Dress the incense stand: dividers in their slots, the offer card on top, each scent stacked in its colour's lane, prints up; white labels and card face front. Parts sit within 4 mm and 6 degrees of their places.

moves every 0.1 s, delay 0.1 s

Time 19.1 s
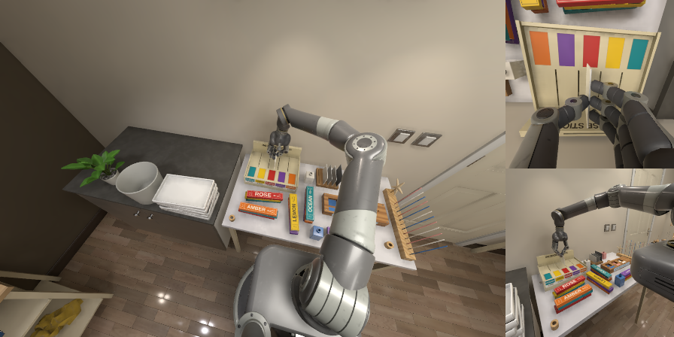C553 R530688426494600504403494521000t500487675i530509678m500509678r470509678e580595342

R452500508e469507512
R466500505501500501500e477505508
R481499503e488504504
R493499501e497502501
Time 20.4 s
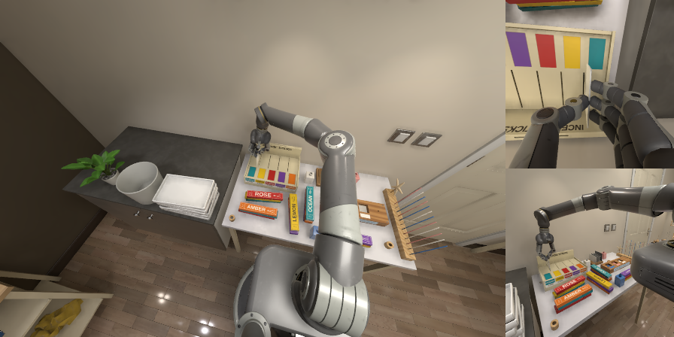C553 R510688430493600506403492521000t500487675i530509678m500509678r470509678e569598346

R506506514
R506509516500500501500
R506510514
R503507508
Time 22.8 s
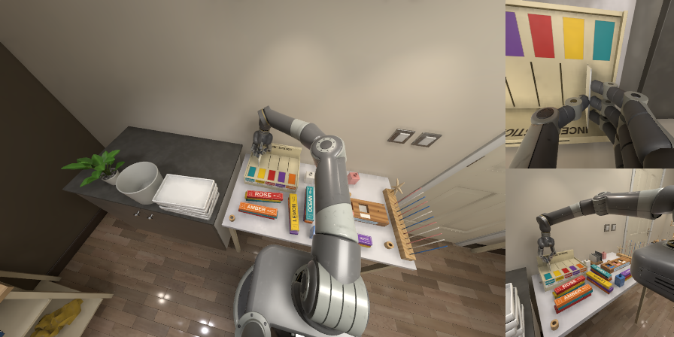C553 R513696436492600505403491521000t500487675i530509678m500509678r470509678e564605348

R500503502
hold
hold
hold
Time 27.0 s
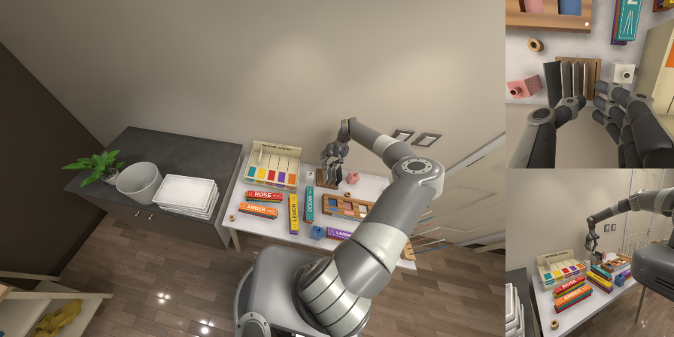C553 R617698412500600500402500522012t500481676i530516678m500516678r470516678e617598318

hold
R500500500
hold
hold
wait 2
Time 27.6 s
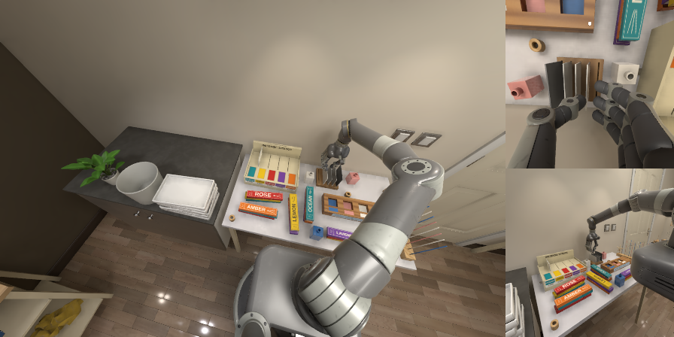C553 R618699412500600500402500522012t500481676i530516678m500516678r470516678e617598318

R500503500
R500507500
R500517500
R500526500e501518504
R500526500e501518503
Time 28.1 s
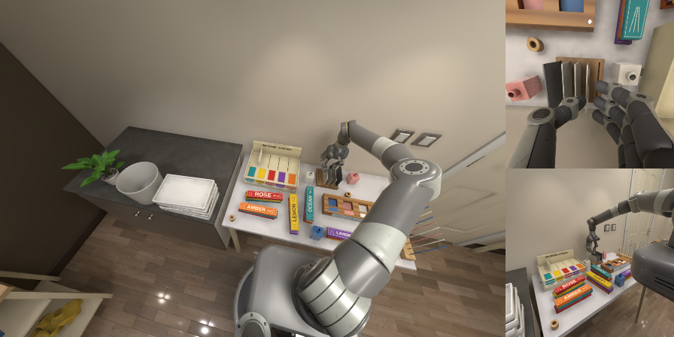C553 R618704412500600500402500522012t500481676i530516678m500516678r470516678e617603319

R500520501e501515502
R499513500e500509502
R498509500
R499505500
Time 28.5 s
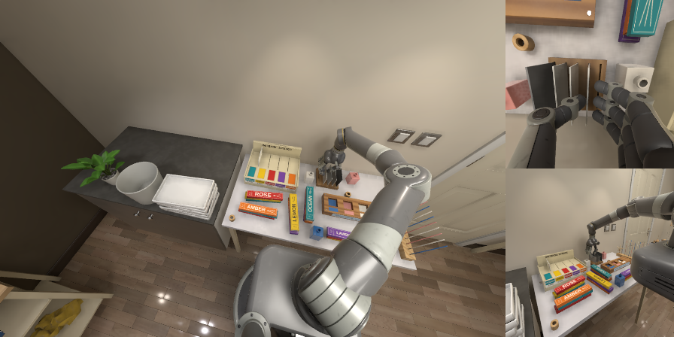C553 R617712412500600500402500522012t500481676i530516678m500516678r470516678e617607320

hold
R500500500
Rt500504500i500496500m500496500r500497500
Ri500495500m500495500r500496500
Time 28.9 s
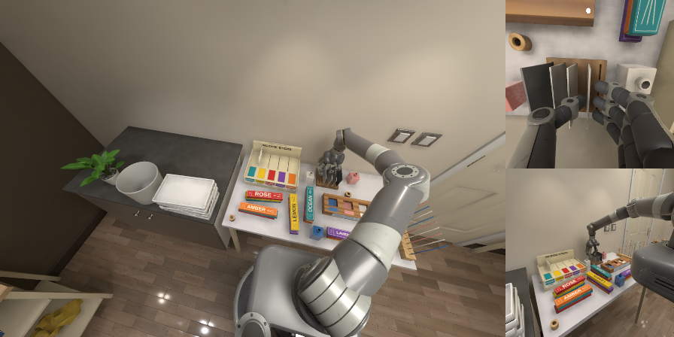C553 R617713412500600500402500522010t500482676i530516678m500516678r470516678e617607320

Rt500504500i500495500r500496500
Rt500504500i500495500m500495500r500496500
Rt500504500i500495500m500495500r500496500
Rt500504500i500495500m500495500r500496500
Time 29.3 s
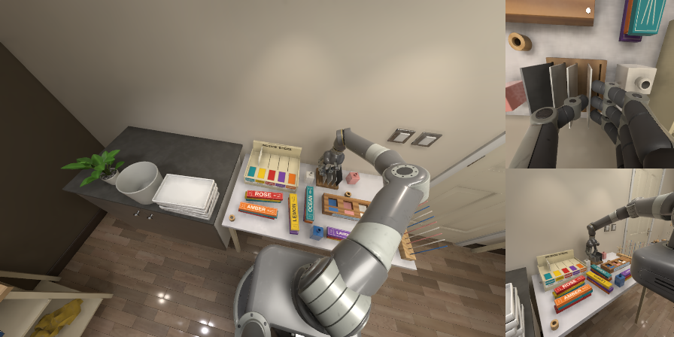C553 R617713412500600500402500522001t500486676i530510678m500511678r470512678e617607320

Rt500501500i500499500m500499500r500499500
Rt500505498i500498499m500498499
Rt500509496i500496498m500496498r500497499
Rt500512495i500494497m500494497r500495498
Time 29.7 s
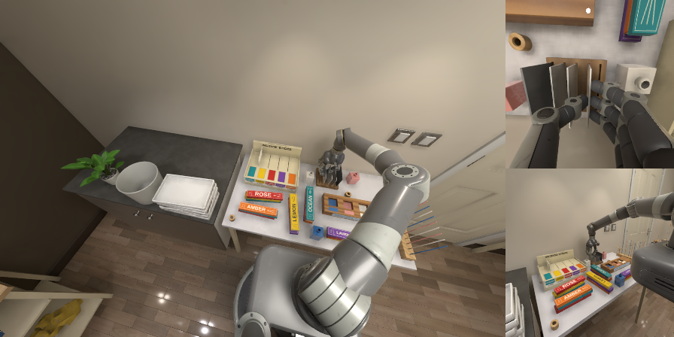C553 R617713412500600500402500522000t500487676i530509679m500510679r470510678e617607320

Rt500511495i500494497
Rt500511495i500493497m500493497r500494498
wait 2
R500499500
R500498500
R499494500
R499489500
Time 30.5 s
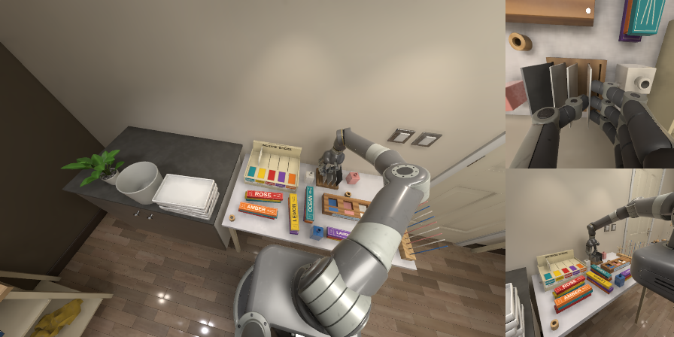C553 R617712412500600500402500522000t500488676i530509678m500509678r470509678e617607320

R499483500
R499478500
R499468500
R498461500e500480495
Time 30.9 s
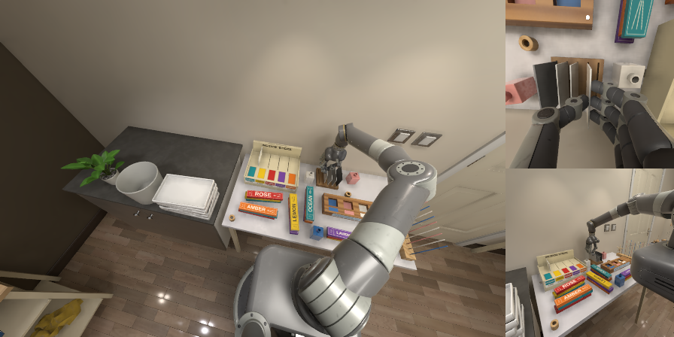C553 R617702412500600500402500522000t500488676i530509678m500509678r470510678e616600318

R498462500
R499469500
R499480501
R499491501
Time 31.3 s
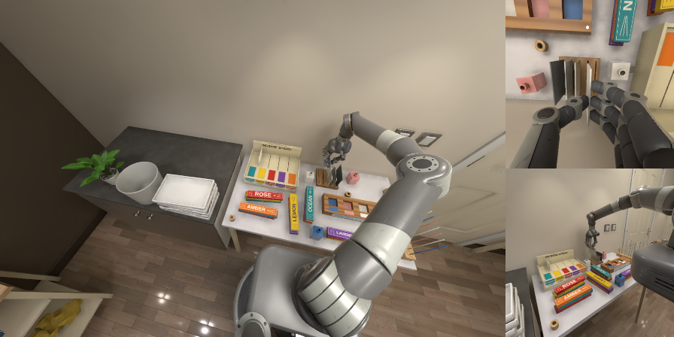C553 R616688412500600500402500522000t500488676i530509678m500509678r470510678e616592317

R500498500
hold
hold
R498499500
R495498499
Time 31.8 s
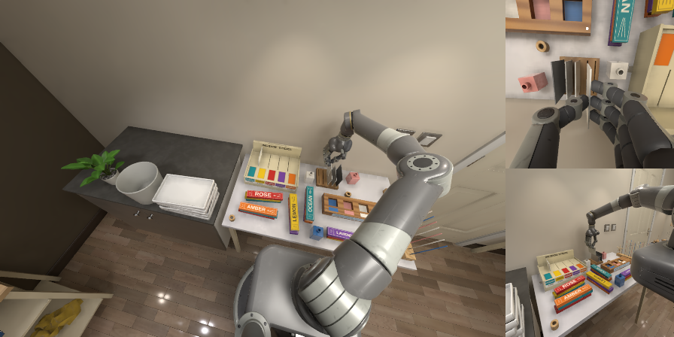C553 R616688412500600500402500522000t500488676i530509678m500509678r470510678e616592317

R485495496
R473491494501500501500
R457489495e499489496
R445489498501500502500
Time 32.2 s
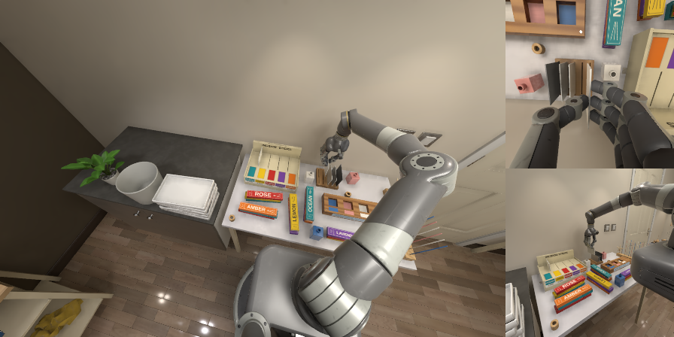C553 R607685410500600501402500522000t500488676i530509678m500509678r470510678e615588315

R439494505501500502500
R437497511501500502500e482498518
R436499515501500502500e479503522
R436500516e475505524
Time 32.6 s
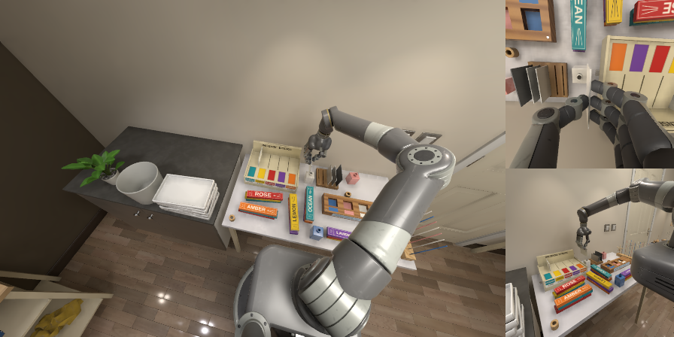C553 R580683413497600503403497522000t500488676i530509678m500509678r470510678e608586322

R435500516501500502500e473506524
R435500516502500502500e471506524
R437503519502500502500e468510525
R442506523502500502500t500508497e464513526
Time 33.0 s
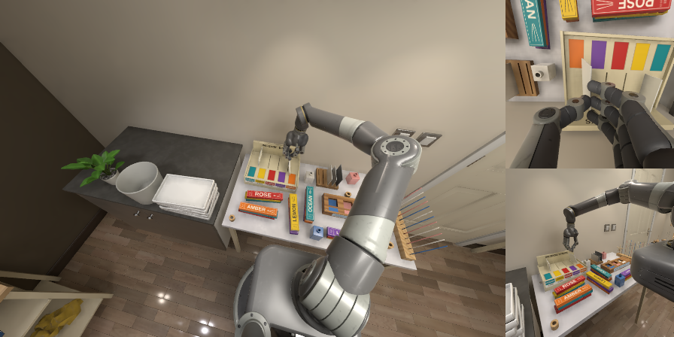C553 R554682419495600504403495522000t500491674i530503676m500509678r470505677e598588330

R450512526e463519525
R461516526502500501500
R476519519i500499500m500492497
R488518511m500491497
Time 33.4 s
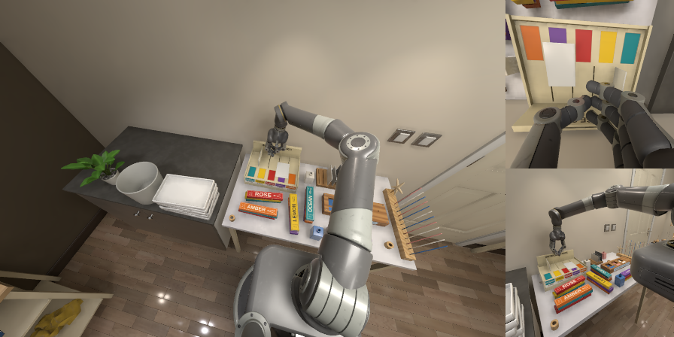C553 R530688431494600506403492522000t500492674i530502676m500510678r470504676e579598343

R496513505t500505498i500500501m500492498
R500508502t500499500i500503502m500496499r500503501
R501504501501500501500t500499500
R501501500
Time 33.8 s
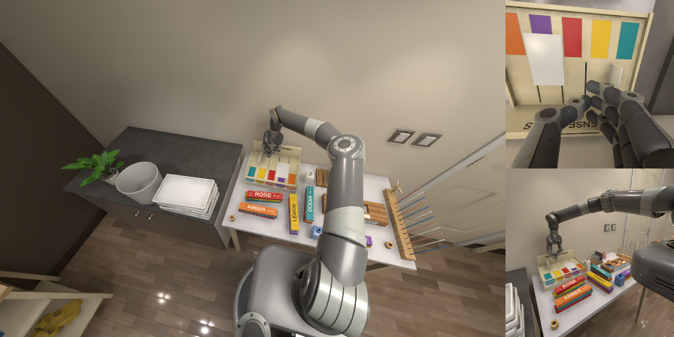C553 R528694433493600506403492522000t500491675i530503677m500510679r470505677e577601344

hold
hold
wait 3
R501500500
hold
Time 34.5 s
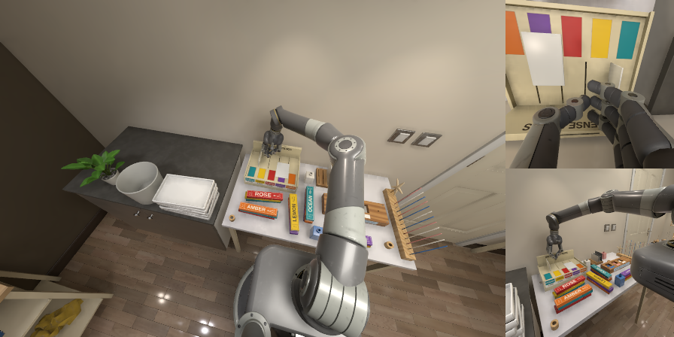C553 R528694434493599507403491522000t500490675i530504677m500510679r470507677e578601344

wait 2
R501500499t500499500i500503500m500499499r500503501
R502501498499500499500t500490501i500513501m500508500r500512501
R503503495499500497500t500480501i500521501m500515500r500518501
R505506491499500497500t500478500i500517500m500521500r500521500
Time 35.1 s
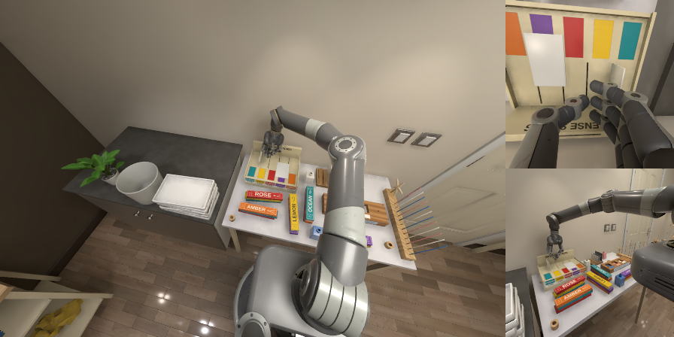C553 R529695432495600506403493522012t500481676i530516678m500516678r470517678e578600344

R507507489498500497500t500485500i500516500
R509507490498500496500r500508500
R508507490498500496500m500503500
R508507489498500496500
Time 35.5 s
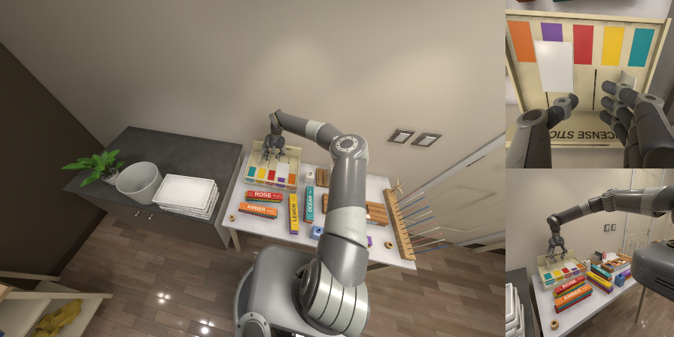C553 R533698428500600503403499522041t500467676i530531678m500531678r470531678e579599343

R509507489498500496500e503500499
R508507490498500496500e502502500
R507508490498500496500
R508507490498500496500
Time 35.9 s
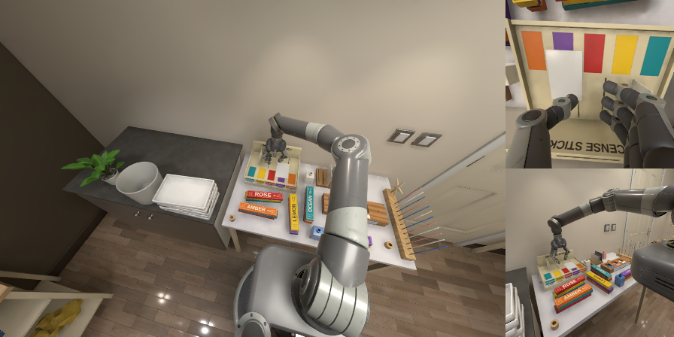C553 R537701423506600501403506522042t500466676i530531678m500531678r470531678e580599343

R508507489498500496500
R508507490498500496500
R508507490498499496500
R507507491498499496500
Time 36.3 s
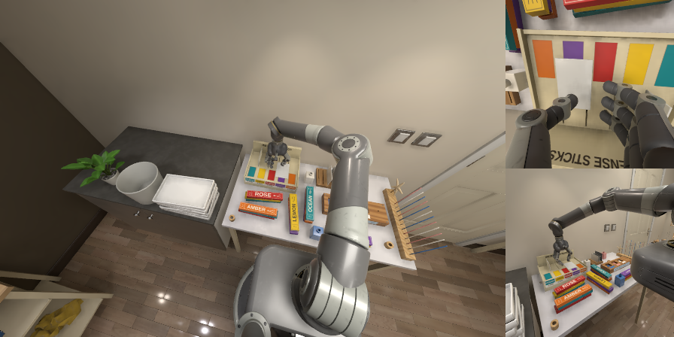C553 R540704418512599498403512521042t500466676i530531678m500531678r470531678e580598342

R506507493499500497500
R503508495499500498500
R502509497
R501509499
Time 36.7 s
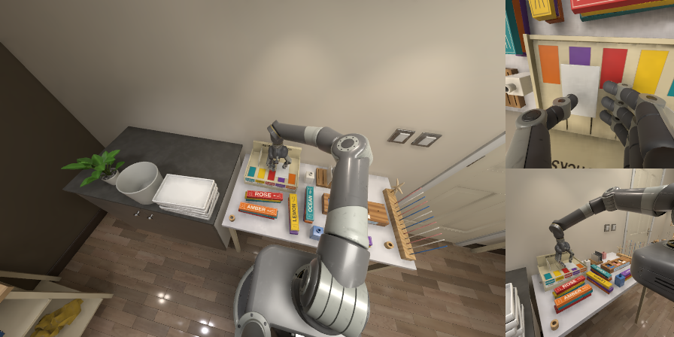C553 R542708416515599497403516521042t500466676i530531678m500531678r470531678e580599343

R502507500
R503505500
R505503499
R507502498
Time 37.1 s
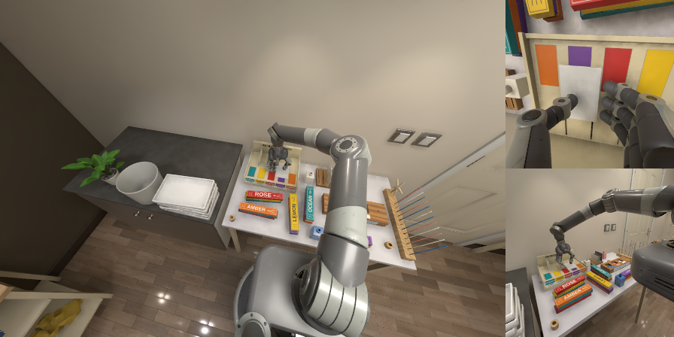C553 R544710416515599497404516521042t500466676i530531678m500531678r470531678e580600343

R510501497
R512501497
R515501497e511500495
R517501497e512501495
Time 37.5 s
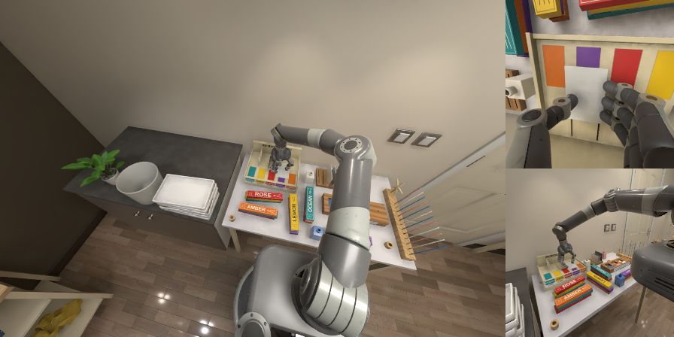C553 R549710415515599497403515521042t500466676i530531678m500532678r470531678e584599341

R517501496e512501495
R516501496e510498495
R515501496e508498496
R514501497
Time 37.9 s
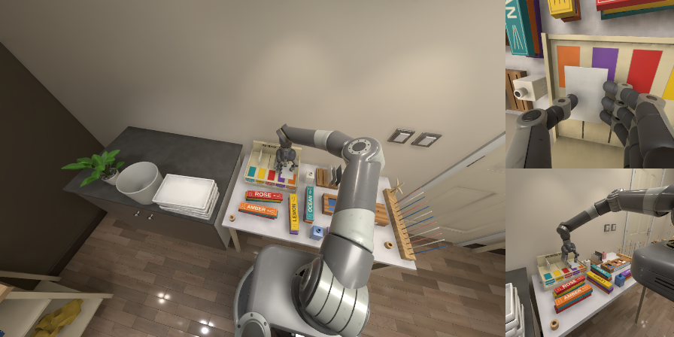C553 R555711413515599497403515521042t500466676i530531678m500532678r470531678e589598339

R510501498
R506501499
hold
hold
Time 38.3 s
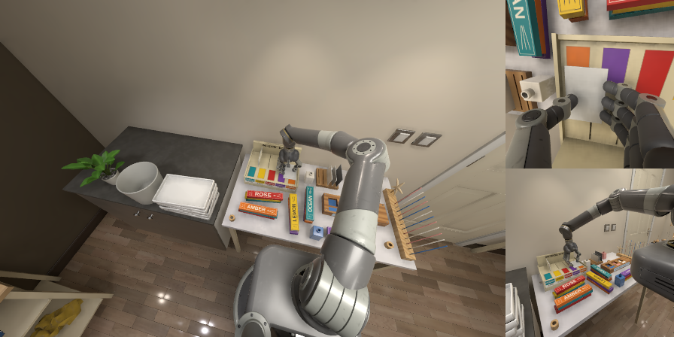C553 R558710413515599497403515521042t500466676i530531678m500532678r470531678e591598338

hold
R500501500
R498501501
R497502501
R497503501m500501500
R499503500m500502500
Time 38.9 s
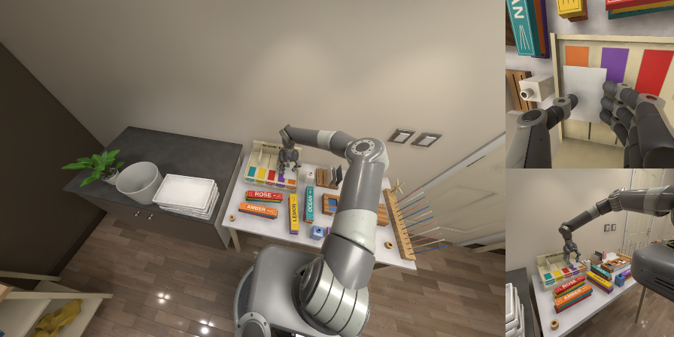C553 R557711413515599497403516521040t500466676i530530678m500530678r470530678e590598338

R502503499m500503500r500502501
R504503499i500502501
R505503499i500502501r500502501
R505504499r500502501
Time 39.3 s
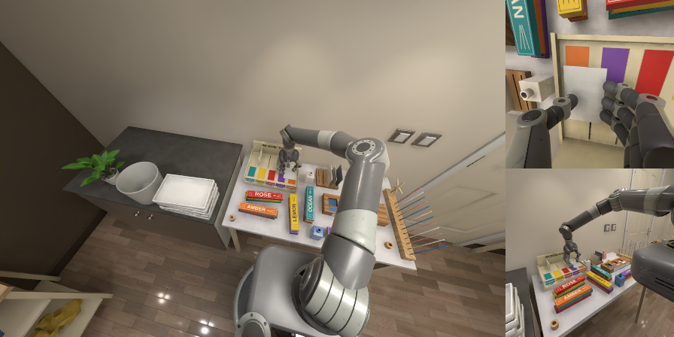C552 R558711413515599497403515521042t500466676i530532678m500532678r470532678e591598338

R505504499m500500501
hold
R503504499m500499500
Rr500499500
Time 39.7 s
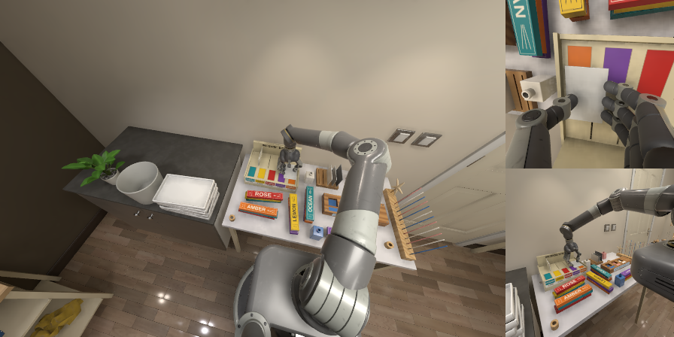C553 R559710413514599497403514521042t500466676i530533678m500532678r470533678e591598338

hold
Rr500498500
Ri500499500
hold
R501503500499500497500i500498500
R500502500499500496500r500498500
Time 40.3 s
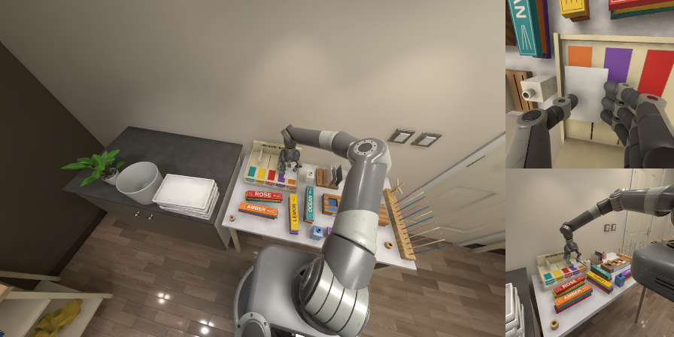C552 R559710413515599497403515521042t500466676i530533678m500532678r470532678e591598338

R497501500498500493500
R496500500497500489500
R495499501497500485500
R495499501497500484500
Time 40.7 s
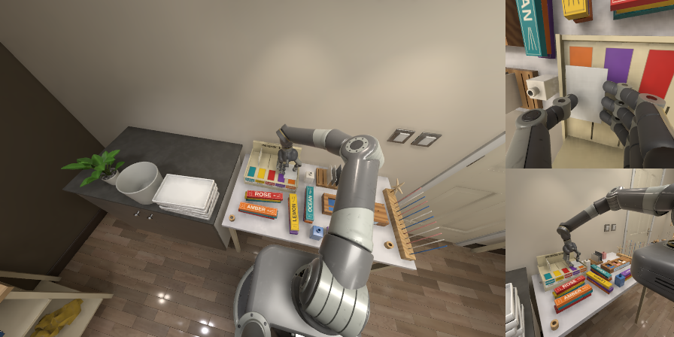C553 R558710413526596494406527520042t500466676i530531678m500531678r470530678e580596342

R495499501496500483500r500501500e460505513
R496499501496500484500
R497500501498500489500i500501500m500501501
R500500500499500494500
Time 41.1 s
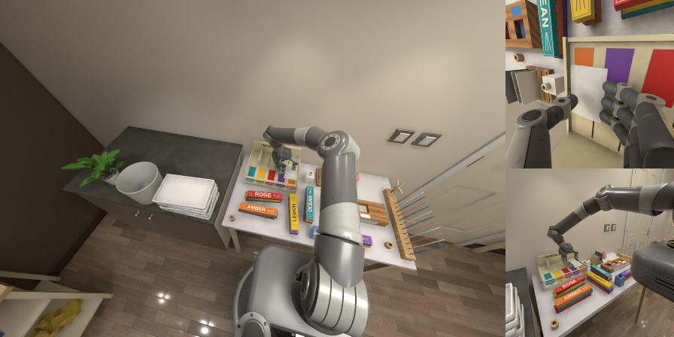C553 R557709413547588489414548518041t500466676i530530678m500531678r470530678e566598347

R503500499m500502501r500502501
R504501499
R503501499500500499500r500501500
hold
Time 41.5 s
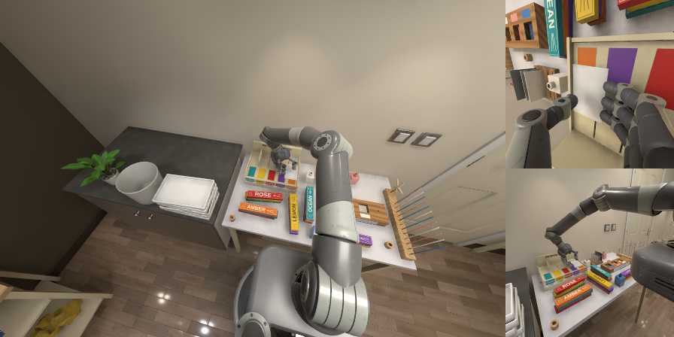C553 R557708413550586489416551518042t500466676i530532678m500532678r470531678e565598347

R502501499
R503499499
R502497500
R502495500
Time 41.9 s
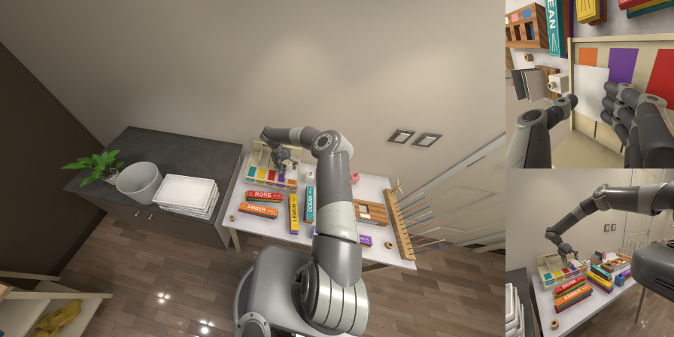C553 R558708413550586489416551518043t500466676i530533678m500533679r470533678e565598347

R501493500i500498500r500498500
R501492500m500499500
R501494500i500497500
R501496500m500498500r500497500
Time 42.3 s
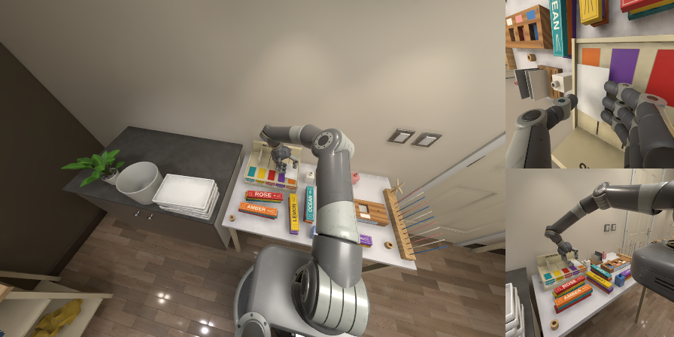C553 R558705413550586489416551518043t500466676i530533678m500533679r470533678e565596346

R501498500
Ri500497499m500498499r500497499
hold
Ri500497499
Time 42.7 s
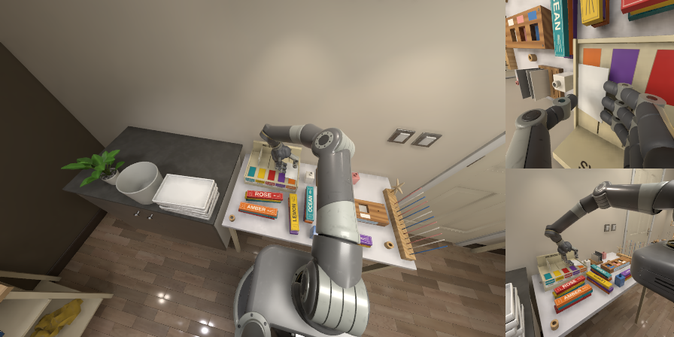C553 R558704413550586489416551518042t500466676i530532678m500532678r470532678e565595346

hold
R501500500
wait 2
R502498500i500498500
R502496499500500499500r500499500
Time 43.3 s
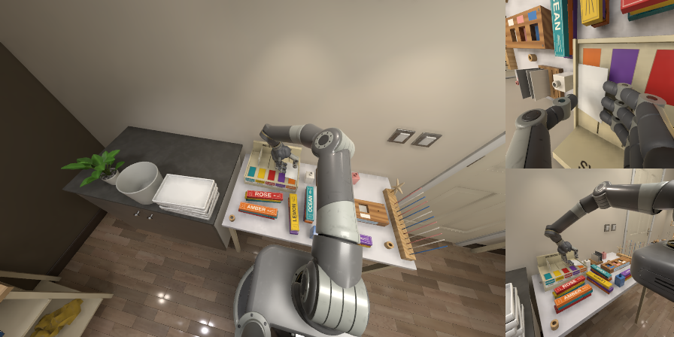C553 R558704413550586489416551518042t500466676i530531678m500531678r470531678e565595346

R503492499500500498500
R504489499499500498500
R506488499499500498500m500499500
R506488499500500498500m500500501
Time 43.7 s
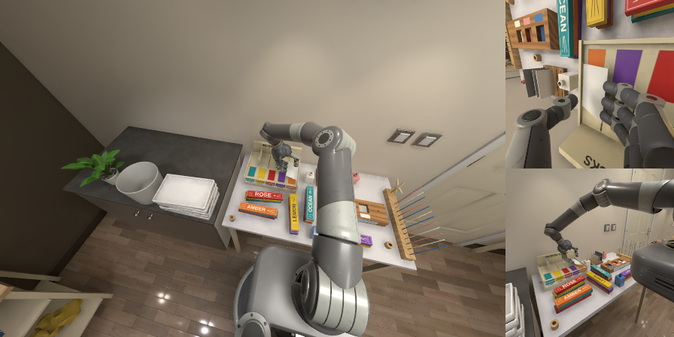C553 R559700413552585488417553518042t500466676i530531678m500531678r470531678e564592346

R507489498500500497500
R507489498499500497500i500499500e501495498
R508490498499500497500r500500501
R509490498m500501500r500501500
